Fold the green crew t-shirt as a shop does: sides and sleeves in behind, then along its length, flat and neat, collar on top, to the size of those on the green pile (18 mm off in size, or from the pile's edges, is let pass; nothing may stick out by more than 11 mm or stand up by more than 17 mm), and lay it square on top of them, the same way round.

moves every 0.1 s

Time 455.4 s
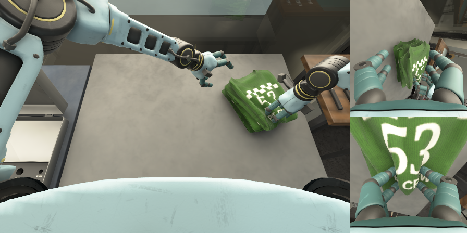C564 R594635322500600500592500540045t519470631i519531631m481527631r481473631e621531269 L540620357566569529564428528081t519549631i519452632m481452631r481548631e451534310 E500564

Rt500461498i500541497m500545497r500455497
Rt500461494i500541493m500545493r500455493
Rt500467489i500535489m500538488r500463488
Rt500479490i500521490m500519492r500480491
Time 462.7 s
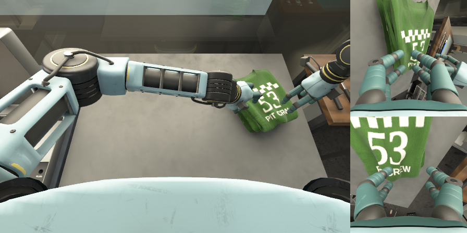C564 R605622327500600500592500540065t519461631i519542631m481545631r481457631e624531262 L562620327564571529565429529011t519511631i519484632m481486631r481515632e450566308 E500564

Rt500505500i500495500m500495500r500505500 L516501484t500494500i500507500m500506500r500494500
Rt500505500i500495500m500495500r500505500 L516501485t500494500i500507500m500506500r500494500
Rt500505500i500495500m500495500r500505500 L516501484i500507500m500506500r500494500
R499500499t500505500i500495500m500495500r500505500 L515501485i500507500m500505500r500494500
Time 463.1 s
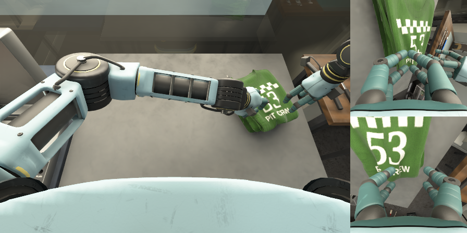C564 R606622327500600500592500540054t519467631i519537631m481540631r481462631e624531262 L567621323565571529565429528000t519505632i519491632m481493631r481509632e456568306 E500564

Rt500505500i500495500m500495500r500505500 L515502486t500498499i500504499m500503499r500497499
R499501499t500505500i500495500m500495500r500505500 L515502487t500496498i500506497m500505498r500495498
Rt500505500i500495500m500495500r500505500 L514502488
R499501499t500505500i500495500m500495500r500505500 L513502488t500496498i500506497m500505498r500495498
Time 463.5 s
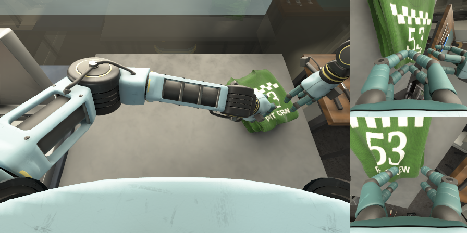C564 R606622328500600500592500540042t519473631i519531631m481534631r481468631e624531262 L573622319565571528565429528000t519505631i519492632m481494631r481507631e461569304 E500564

R499501499t500505500i500495500m500495500r500505500 L512503490i500507497r500494497
R499502498t500505500i500495500m500495500r500505500 L511503492
R499502498t500505500i500495500m500495500r500505500 L510503494i500506498r500495498
R499502498t500505500i500495500m500495500r500505500 L508503495r500495498
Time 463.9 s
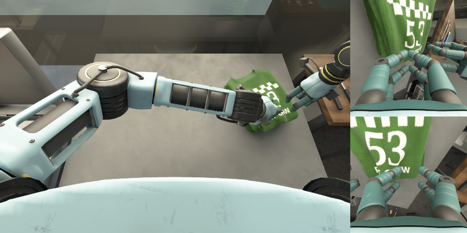C564 R606623327500600500592500540030t519480631i519526631m481529631r481473631e623531263 L576623317565571529565429528000t519504631i519492632m481494631r481507631e465570302 E500564

R499502499t500505500i500494500m500495500r500505500 L507503496
R499503499t500505500i500495500m500494500r500505500 L505504498t500497499i500506497
R499504499t500505500i500495500m500494500r500505500 L504504499
R499505499t500505500i500495500m500494500r500505500 L503505500i500505497
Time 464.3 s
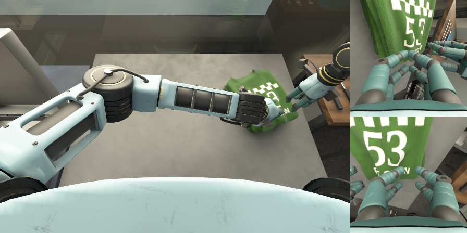C564 R605625328500600500592500540018t519486631i519520631m481522631r481479631e623531263 L578625316565571529565429529000t519505631i519492631m481494631r481507631e467571301 E500564

R499506499t500505500i500495500m500494500r500505500 L503505499r500496498
R499507499t500505500i500495500m500494500r500505500 L503506499t500498498
R499508498t500505500i500495500m500494500r500505500 L503507500
R499508499t500505500i500495500m500494500r500505500 L503507500
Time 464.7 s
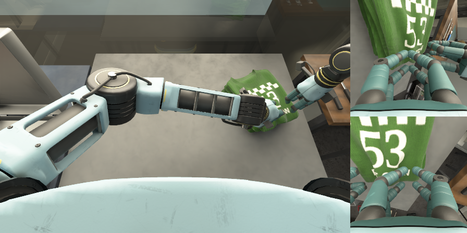C564 R605627328500600500592500540006t519492631i519514631m481515631r481485631e623531265 L580627317565571528565429529000t519505630i519492631m481494631r481507631e469572300 E500564

R499509499t500505500i500495500m500494500r500505500 L502508500
R499509499i500495500m500494500r500505500 L501508499m500504498
R499508499i500495500m500494500r500505500 L500506499i500504498
Ri500494500m500494500r500505500 L500503499
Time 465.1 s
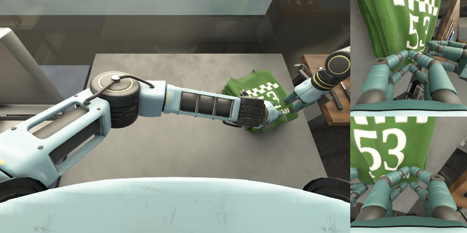C564 R605630328500600500592500540000t519495632i519509632m481508631r481490631e622532266 L581629317565571528565429528000t519505630i519492631m481495631r481507631e470573299 E500564

Rm500495500r500505500
Rt500502499i500496498m500498499r500502499 L499500499
Rt500504498i500494497m500495498r500504498 Lt500498499r500496498
Rr500504498
Rt500504498i500493497m500495498r500505498
R499500498 L499501499
R499501498 L499502499499500500500m500503498
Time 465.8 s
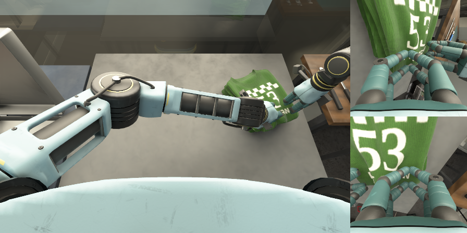C564 R606631328500600500592500540000t519495631i519508632m481506631r481493631e622532267 L581630317565571529565429528000t519505630i519492631m481495631r481507631e470573299 E500564

R499502498i500494497 L499503499
R499503499t500503498 L499503499499500501500
R499503499 L499503499
R499503499i500495498 L499503499
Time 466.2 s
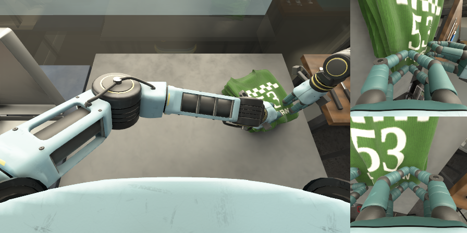C564 R605632328500600500592500540000t519495631i519507631m481506631r481493631e622532267 L581631317564572528565430529000t519505630i519492631m481494631r481507631e471574298 E500564

Rt500503499i500495498 L499503498500501501500
R499502499 L499502498t500496499
R499502499500499500500t500505499 L498502499500500501500t500492497i500511495m500511495r500490495
R499503499t500516492i500478488m500479488r500521488 L498503499t500487494i500518491m500517491r500483491
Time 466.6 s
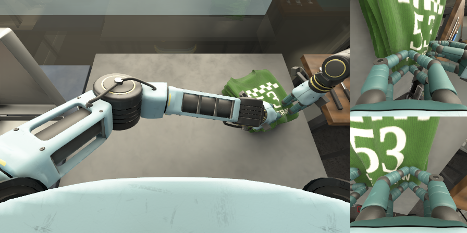C564 R605633327500600500592500540000t519495631i519508631m481506631r481493631e622532268 L581632317564572527566431529000t519504630i519492631m481495630r481507630e471574298 E500564

R499503499t500526483i500464473m500465473r500535474 L498503499499500501500t500487494i500519490m500518490r500482490
Rt500530477i500458462m500460463r500541464 L499503499t500487494i500520490m500518490
R499502498i500457462m500460463 L499502499
R499502498 L499502499500500501500r500482491
